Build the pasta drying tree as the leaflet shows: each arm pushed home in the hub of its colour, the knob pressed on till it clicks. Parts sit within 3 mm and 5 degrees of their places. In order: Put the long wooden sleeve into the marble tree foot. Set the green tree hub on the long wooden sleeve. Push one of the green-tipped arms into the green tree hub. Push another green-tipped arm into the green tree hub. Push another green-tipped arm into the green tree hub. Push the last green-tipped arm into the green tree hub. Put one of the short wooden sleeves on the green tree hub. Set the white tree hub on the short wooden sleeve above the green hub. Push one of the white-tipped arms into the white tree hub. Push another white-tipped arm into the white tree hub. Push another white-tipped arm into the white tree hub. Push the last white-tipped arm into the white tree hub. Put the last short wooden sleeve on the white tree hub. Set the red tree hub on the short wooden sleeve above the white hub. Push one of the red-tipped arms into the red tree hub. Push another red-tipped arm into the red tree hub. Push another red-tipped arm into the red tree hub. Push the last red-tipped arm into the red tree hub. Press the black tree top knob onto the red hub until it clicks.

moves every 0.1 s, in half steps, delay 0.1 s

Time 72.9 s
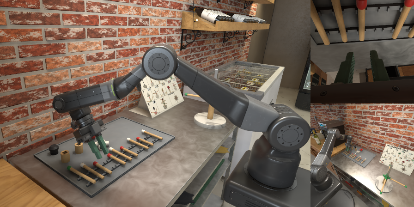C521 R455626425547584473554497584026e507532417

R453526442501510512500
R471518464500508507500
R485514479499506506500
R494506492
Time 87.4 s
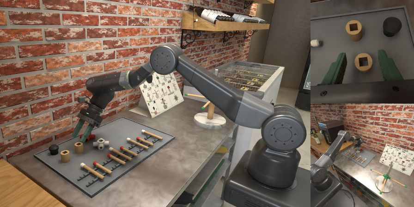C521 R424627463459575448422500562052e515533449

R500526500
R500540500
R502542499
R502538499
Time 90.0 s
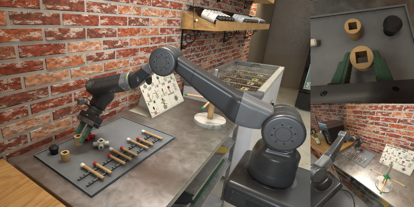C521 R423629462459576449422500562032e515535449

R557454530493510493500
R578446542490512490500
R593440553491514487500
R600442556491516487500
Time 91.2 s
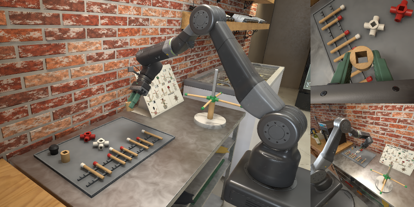C521 R478597494455575452451524584032e551499461

R604448558500524497500
R603448561500526497500
R603448561502528499500
R603450561503528500500
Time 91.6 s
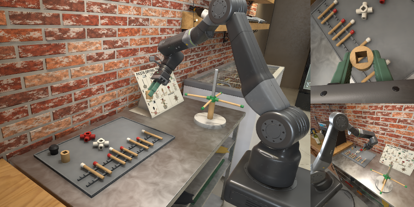C521 R500586508448576461468525591032e567489461

R602448559504530499500
R602448559504530499500
R603448561507530500500
R603450561508530501500
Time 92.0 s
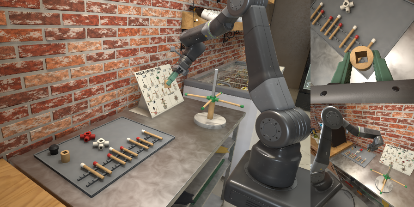C521 R522575521440577476489523597032e581483458

R603450561510532503500
R605450562511532502500
R606450561511532502500
R606452561511532502500
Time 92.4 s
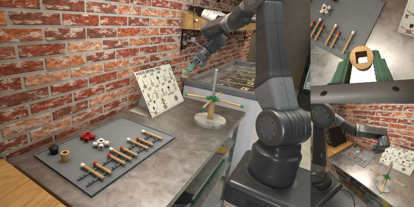C521 R545565535436576495512516598032e593478454

R607454563513532501500
R607456563514532499500
R605462560513532498500
R599470554512530499500
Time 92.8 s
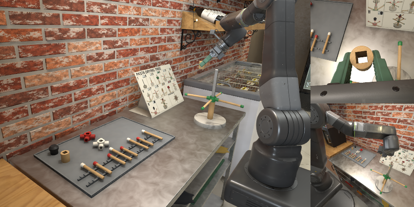C521 R568555549436575517535508593032e601477452

R583484546508526497500
R567498538506520495500
R543506525504514495500
R527508513
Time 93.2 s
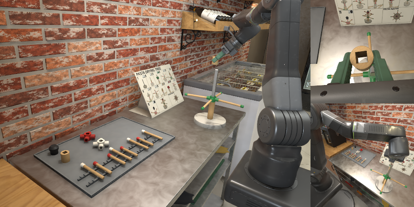C521 R588552561443575535553501585032e607477453

hold
R502500499500502500500
hold
hold
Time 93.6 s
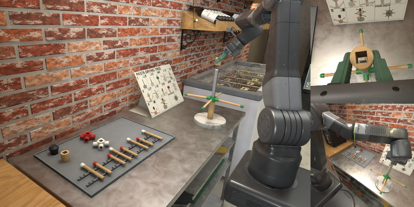C521 R590553562445575536555501584032e607477454

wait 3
R498500497
hold
R499498496
hold
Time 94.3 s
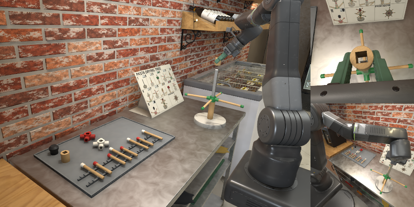C521 R590553562445575536555501583032e607477453

hold
R499512498
R499524498
R499528498
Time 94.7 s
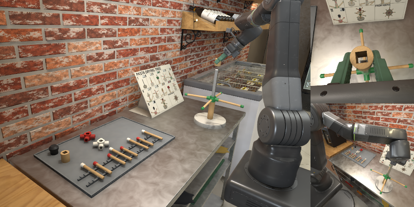C521 R590555562445575536555501583032e607477454

R500526497
R500526497
R500530497
R498552497
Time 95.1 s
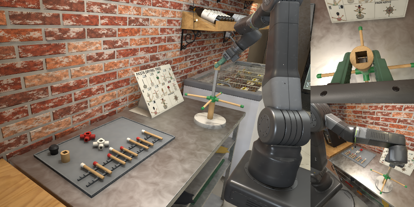C521 R590560562445575536555500583032e607478455

R497570500
R499580498
R499590498
R499594498
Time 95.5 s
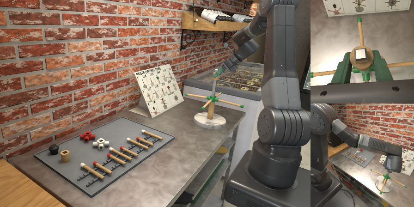C521 R590578562445575536555501583032e608483463

R499592498
R499578498
R499560498
R499538498
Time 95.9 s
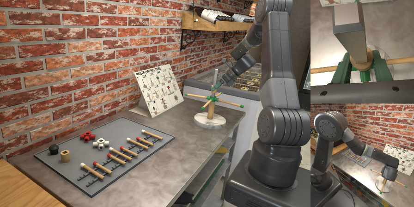C521 R590594562445575536555501584032e608487471

R498524497
hold
R499502498
hold
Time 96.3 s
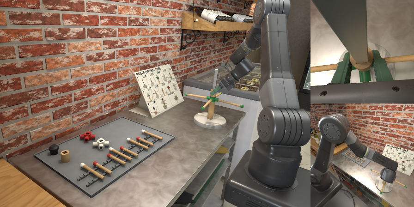C521 R590599562445575536555500583032e608489473

hold
R499500498500500500520
hold
hold
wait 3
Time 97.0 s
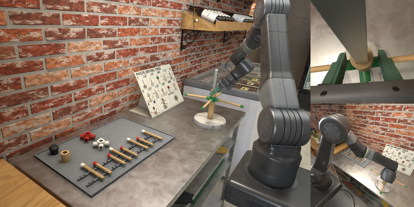C521 R590599562445575536555501583052e608490474

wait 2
R510484490
R520470483
R525466480500506500500
R522472479500514500500
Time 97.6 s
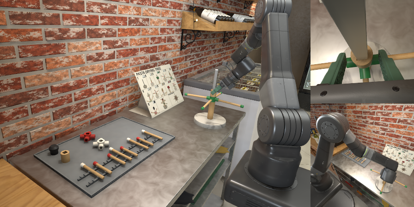C521 R592596560445575536555501583052e609488471

R519478469500528500500
R514482455500540503500
R491488440496540505500
R462498431494530505484
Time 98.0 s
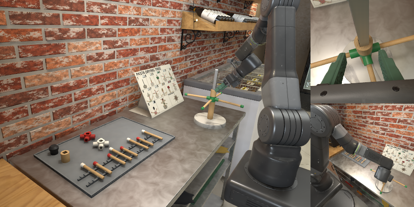C521 R596591554452575546570501571052e609481461

R428508428490510503500
R405518431486494501500
R391524435486482498500
R385526437488474497500
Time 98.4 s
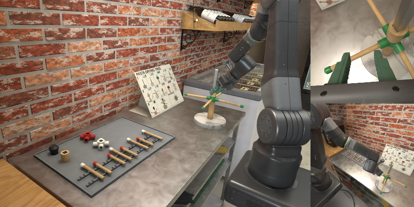C521 R580593538455578543576509564036e600476451

R384528439488470497500
R385528440489468495500
R386528442490466497500
R386528442492466496500
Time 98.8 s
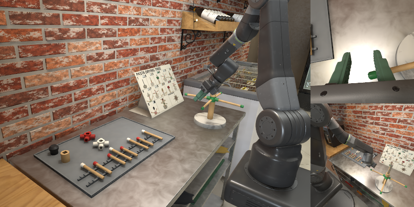C521 R555600525450583526561512578036e590478452

R386528445494468495500
R386526445495468496500
R387526443495468496500
R387526443496470495500
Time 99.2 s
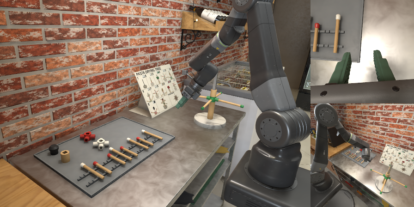C521 R530606513449585510541514590036e577482454

R388528445499470496500
R388526445500470497500
R390526447503470498500
R390526447503472498500
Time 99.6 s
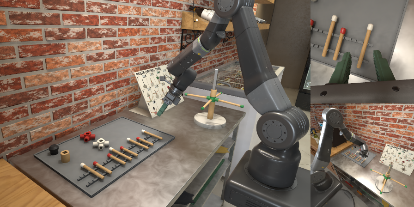C521 R509611503451587499523514596036e565486453

R390528447503474498500
R390528447506474498500
R391528448508476501500
R391528448508476501500
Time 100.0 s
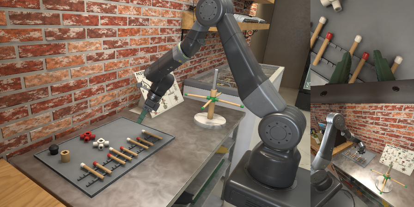C521 R485618492454589492503510599036e550493451

R396530452508478501500
R404530456510480503500
R423528465508484501500
R440524472507488503500
